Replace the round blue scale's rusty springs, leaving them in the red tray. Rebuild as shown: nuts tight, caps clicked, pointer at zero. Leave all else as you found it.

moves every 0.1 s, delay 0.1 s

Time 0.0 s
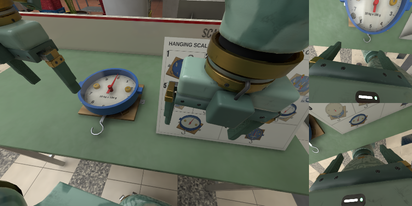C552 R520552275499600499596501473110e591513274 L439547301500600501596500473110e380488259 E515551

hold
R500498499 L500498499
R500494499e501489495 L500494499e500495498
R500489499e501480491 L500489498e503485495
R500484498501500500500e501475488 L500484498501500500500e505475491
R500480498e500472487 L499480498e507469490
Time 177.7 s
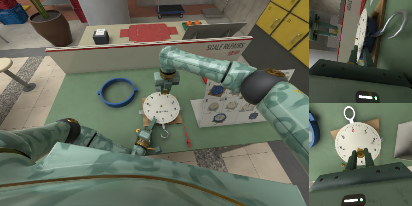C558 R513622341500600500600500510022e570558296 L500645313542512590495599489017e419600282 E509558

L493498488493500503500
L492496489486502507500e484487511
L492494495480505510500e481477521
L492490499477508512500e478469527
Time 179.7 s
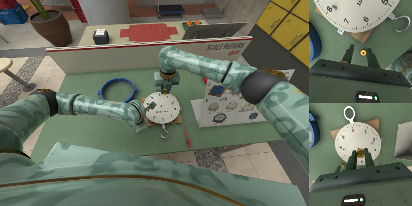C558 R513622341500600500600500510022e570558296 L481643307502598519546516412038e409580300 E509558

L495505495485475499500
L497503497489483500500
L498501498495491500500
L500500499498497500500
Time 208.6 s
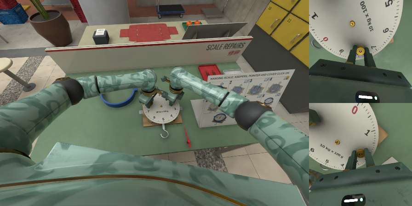C558 R526645338500600499565501576024e574579285 L492645336500600499436500423022e426576309 E509558

R502500498500562499500 L498499501501562500500
R502500498499563499500 L499499501502563500500
R501500498499559500515 L499499501501559499516
R501500498500538500500 L499499501501538499500
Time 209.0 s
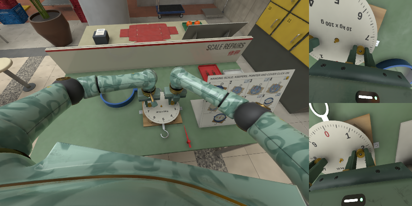C558 R526645338500600499600500496024e574579285 L492645336499600499400499502022e427576309 E509558

R501499498500515499500
R500499499e500496502 L500500500
R499500500500496500500 L500500500500496500500
R500500500500475500500 L500500500500476500500
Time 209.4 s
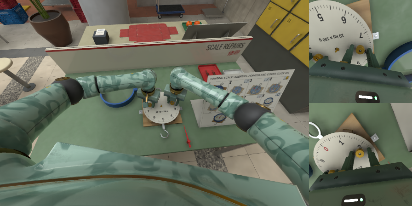C558 R526645338501600499593499464039e574579285 L492645336500600500406500534038e426576309 E509558

R500499499499453500500 L500500499500453500500
R500499499499441500500 L500499499500441500500
R500499500500439501500 L500499500500439500500
R500500500500439501500 L500499500500439500500
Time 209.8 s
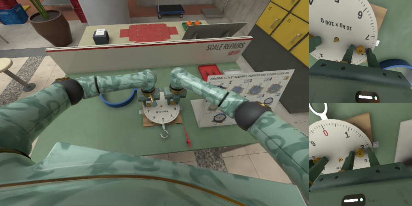C558 R526645338500600498595500531039e575579285 L492645336500600500405500468038e426576309 E509558

R500500500500439500500 L500500500499439500500
R500499500500439500500 L500500499499439500500
R500499500500439500500 L500500499500439500500
R500500499500439500500 L500499500500439501500
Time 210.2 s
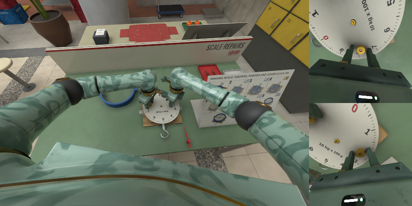C558 R526645338500600499546501589039e575578286 L492645336500600500456500410038e426576308 E509558

R500500499500439500500 L500499500499439500500
R500499499500438501500 L500499500499439500500
R500499500500439501500 L499500499500439500500
R500500500500439500500 L500500499500439500500
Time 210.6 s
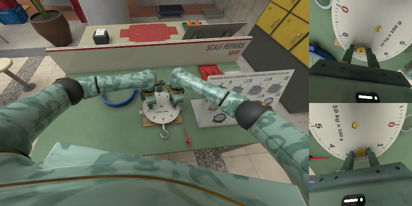C558 R526645338500600499459501591039e575578286 L492645336500600500542500409038e426576309 E509558

R500500499500439500500 L500500499500438500500
R500499499500439500500 L500499500500438500500
R500499500500439501500 L500499500500439500500
R500500500500438501500 L500499500499439500500
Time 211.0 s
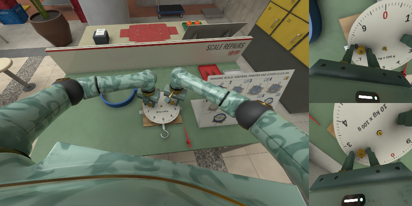C558 R526645338500600498403501526039e575578286 L492645336500600500597500476038e426576308 E509558

R500500500500442501461 L500500499499443500462
R500500500500464500500 L500500499500464500500
R500499499500486500500 L500500499500486500500
hold
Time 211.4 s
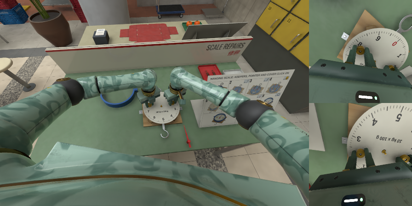C558 R526645338500600498412499452024e575578286 L492645336500600500587500549023e426576308 E509558

R501499500500505500500 L500500499500504500500
R501499500500526500500 L499500499501525500500
R501499500500548499500 L499500499501548500500
R501499500500560499500 L499500499500560500500
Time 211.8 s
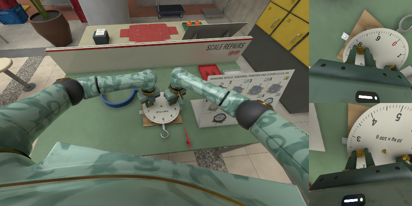C558 R526645338500600498404499472024e575578286 L492645336500600501596500530023e426576308 E509558

R501499500500562499500 L499500499500562500500
R501499500500562499500e501498501 L499500499500561500500
R502499500500562499500 L499500499500562500500
R502499500500562498500 L498500499500563501500
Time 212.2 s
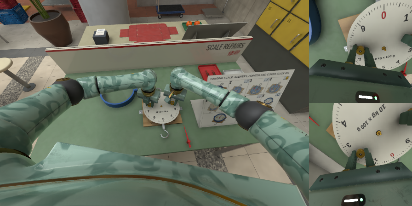C558 R526645338499600499412500547024e575578286 L492645336500600500589500455023e426576308 E509558

R502499500500562498500 L498500500500562501500
R502499500500563499500 L498500500500562501500
R502499499499562499500 L498500500501562500500
R502499499499562499500 L498500500501561500500
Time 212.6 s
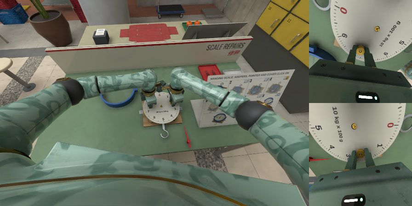C558 R526645338499600499482501598024e575578286 L492645336500600500519500402023e427576309 E509558

R502499499499563499500 L497500501501562501500
R502499499499562499500 L498500501501562501500
R502499499499562499500 L498500501501562500500
R502499498499563499500 L499500500501562500500
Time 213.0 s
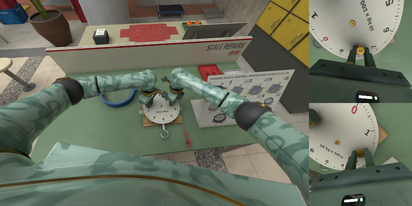C558 R526645338500600499565501576024e575579285 L492645336500600500436500423022e426576309 E509558

R502499498499563499500 L499500500501562500500
R501499498499562499500e501498501 L499500500501562500500
R501499498500558500500 L499500500501559500500
R501499498500538500500 L499500500501538500500
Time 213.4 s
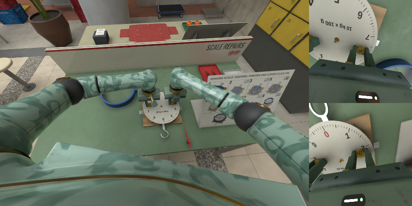C558 R526645338500600499600500496024e574579285 L492645336500600499400500502022e427576309 E509558

L499500500500516500500
L499500500500505500500
hold
R502499500500500499515 L499500500500501500515
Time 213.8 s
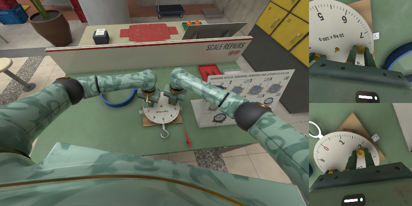C558 R526645338500600499593500464023e575579285 L492645336500600500406500534023e427576309 E509558

hold
R500500500
hold
R499499500500497501500 L499499500500497500500
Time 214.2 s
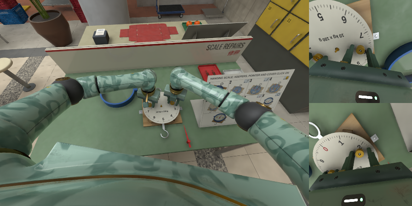C558 R526645338501600499593499464038e574579285 L492645336500600500406500534038e426576309 E509558

R499499500500477501500 L500499500500477500500
R500500499500456500500 L500499500500456500500
R500500499500445500500 L500500499500446500500
R500499500500443500500 L500500499500443500500
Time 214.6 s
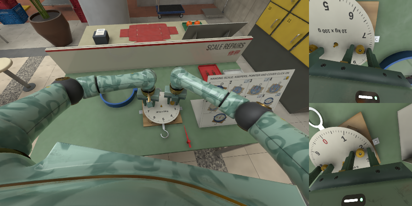C558 R526645338500600499600500495038e575579285 L492645336500600500400500503038e426576309 E509558

R500501500499443500500 L500500499500443501500
R500500500500443500500 L500499500500443501500
R500499499500443500500 L501499500500443500500
R500500499500446500462 L500499500500447500462
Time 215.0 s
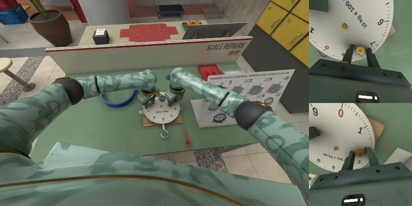C558 R526645338500600499571501571038e575578285 L492645336500600500431500428038e426576309 E509558

R500500500500465500500 L500500499500466500500
L500500499500487500500
hold
R500500499500504500500 L500500500500504500500
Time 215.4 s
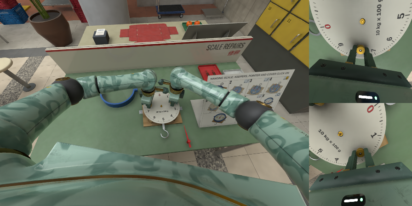C558 R526645338500600499527501596022e575578286 L492645336500600500475500403022e426576309 E509558

R500500499500525500500 L500500500500525500500
R500500499500543500500 L500500500500544500500
R500500499500534500500 L500500500500536500500
R500500500500515500500
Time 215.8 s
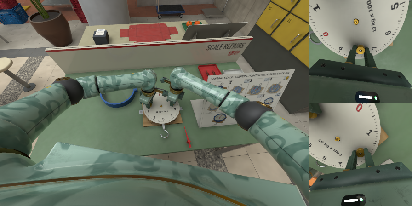C558 R526645338500600499555501584022e575579285 L492645336500600500447500415024e426576309 E509558

L500500500500504500500
hold
hold
hold
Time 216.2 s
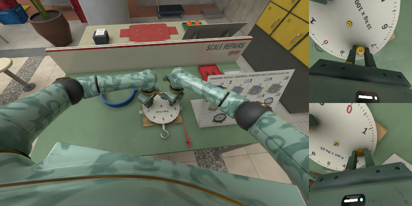C558 R526645338500600499564501577022e575579285 L492645336500600500436500423024e426576309 E509558

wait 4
R500500500500524500500 L500500500500523500500
R500500500500547500500 L500500500500545500500
R500500500500557500500 L500500500500555500500
R500500500500558500500 L500500500501556500500
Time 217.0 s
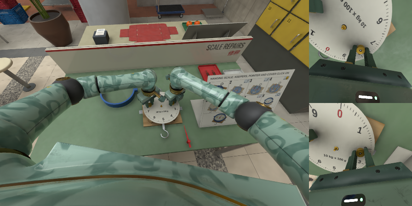C558 R526645338500600499585501553024e575579285 L492645336500600500415500447023e427576309 E509558

R501500500500558499500 L500500499501557500500
R501500500500553499500e500498501 L499500499500553500500
R501500500500534500500 L499500500500535500500
R501500500500514500500
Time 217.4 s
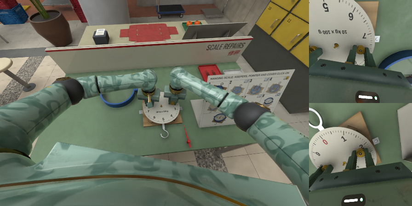C558 R526645338500600498597499475023e574579285 L492645336500600500403500524023e427576309 E509558

L499500500500503500500
hold
R501500500500500500515 L499500500500501500516
hold
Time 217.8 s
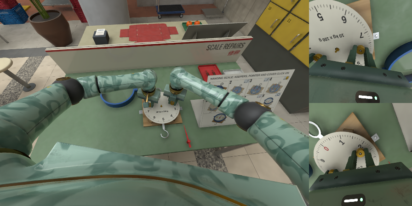C558 R526645338500600498593500464023e574579285 L492645336500600500406500534022e427576309 E509558

L499500500500500500500
hold
hold
hold
R501497499 L499497500500500500524
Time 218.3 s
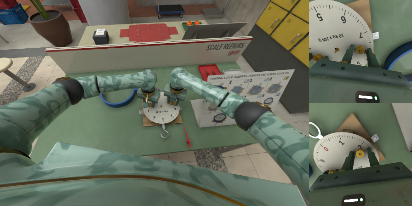C558 R526645338500600498593500464038e574579285 L492645336500600500406500535038e426576309 E509558

R502485494500499500500 L499481501500499500500
R504473486500497500500 L495466502500495500500
R510479472500493500500 L481472507500484500500
R514492460500489500500 L464487513500473500500
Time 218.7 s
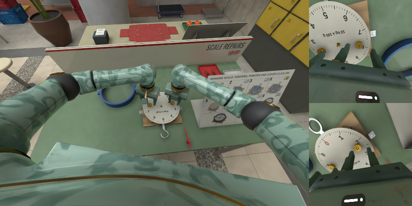C558 R527638334500600499594500467038e579577285 L490636337500600500404500530062e424572310 E509558

R516499453500487499500 L456497516499468500500
R517500451499487499490 L456499517499466500500
R517501450499487500500 L456500517500466500500
R518502451499487500500 L456500516500467500500
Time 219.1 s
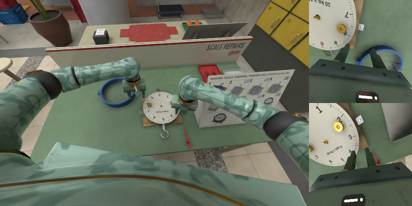C558 R534637315500600500599500484028e594579277 L472635344500600500402500483062e412568309 E509558

R517502451499487500500 L456500516500467500500
R516502452499487500500 L457500516500467501500
R514506458499489500500 L456500517500466501500
R512511468499492500500 L456500517500466500500
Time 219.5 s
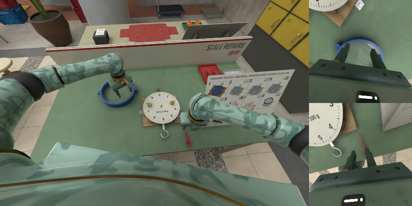C558 R542639294500600500600500504028e608580264 L451635352500600500426500433062e399565304 E509558

R507513482499495500500 L456500517500467500500
R502511493 L456500517500467500500
L457500517500467500500
L457500516500467500500
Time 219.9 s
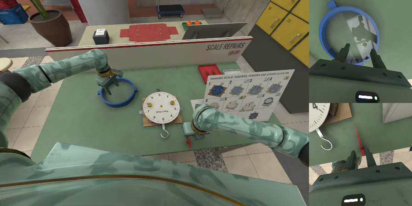C558 R543643289500600500600500509028e610581260 L433635360501600500466500406062e394562301 E509558

L458500516500468501500
L462500514500470501500
R501500500 L474500510500480500500
L487499505500491500500
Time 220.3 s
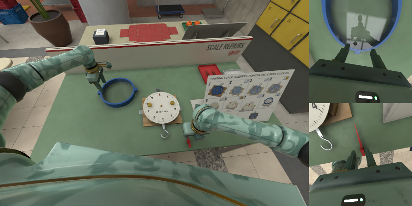C558 R543643289500600500600500509028e610581260 L418635365500600500505500400062e393561300 E509558

L495499502
R500500499 L498499500501499501500
hold
L500500499500500500500
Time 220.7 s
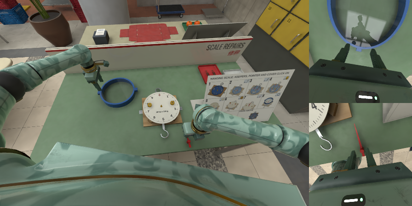C558 R543643289500600500600500509028e610581260 L416635366500600500510500401062e392561300 E509558

hold
hold
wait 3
R502510493501498499500 L487510498
R503520488501496499500 L475521496500499500500
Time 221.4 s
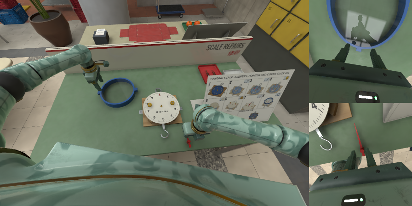C558 R543643289500600500600500509028e610581260 L416635366500600500510500400062e392561300 E509558

R502525489 L476527496
R501523495 L486527498501499500482
R501519499 L495526499
R501515499 L499525500
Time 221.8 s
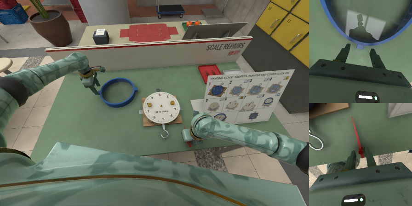C558 R544652285501600500599499512028e609585255 L408645365501600500511500401045e393565299 E509558

R500509499 L500523500
L500521499
L500512500
hold
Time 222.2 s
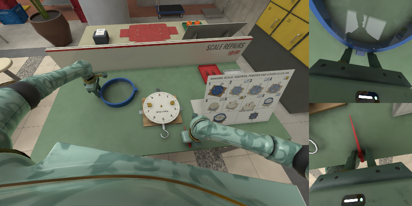C558 R544657285501600500599499512028e608587254 L407655365501600500511500401044e398570299 E509558

hold
R500499500500500500472 L500499499500500500460
L500500499500500500460
L500500500500500500460
